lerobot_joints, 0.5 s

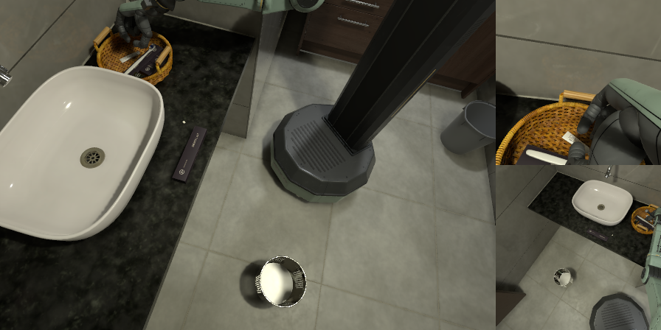R joints 33 37 55 -3 -47 40, 761 -398 841, 39 16 -91, 45 -89 4, 5, tips 22 38 129, 24 74 130, 8 52 89, -14 48 80. Torso joints 648. Camera 841 397 1485, -27 -34 -90, -87 49 8
{"j1.pos": 32.5, "j2.pos": 37.1, "j3.pos": 54.9, "j4.pos": -2.7, "j5.pos": -46.5, "j6.pos": 40.0, "grip.pos": 5, "thumb_x.pos": 22.5, "thumb_y.pos": 38.4, "thumb_z.pos": 128.6, "index_x.pos": 24.0, "index_y.pos": 74.0, "index_z.pos": 130.3, "middle_x.pos": 8.1, "middle_y.pos": 52.0, "middle_z.pos": 89.3, "ring_x.pos": -13.6, "ring_y.pos": 48.4, "ring_z.pos": 79.6, "t1.pos": 647.9}

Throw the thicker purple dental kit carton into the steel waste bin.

{"j1.pos": 32.8, "j2.pos": 36.8, "j3.pos": 55.9, "j4.pos": -1.4, "j5.pos": -46.7, "j6.pos": 39.6, "grip.pos": 6, "thumb_x.pos": 22.5, "thumb_y.pos": 36.4, "thumb_z.pos": 131.6, "index_x.pos": 23.0, "index_y.pos": 77.0, "index_z.pos": 134.3, "middle_x.pos": 8.1, "middle_y.pos": 52.1, "middle_z.pos": 89.5, "ring_x.pos": -13.6, "ring_y.pos": 48.5, "ring_z.pos": 79.7, "t1.pos": 647.9}
